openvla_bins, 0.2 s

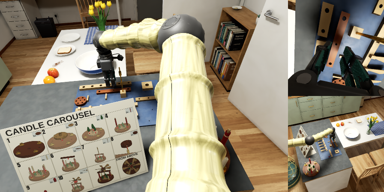R -182 -84 983, 3 73 68, 9 67 -73, 34. Base. Camera 698, -4 -73 -69

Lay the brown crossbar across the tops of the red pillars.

129 143 143 128 128 128 78 128 128 128
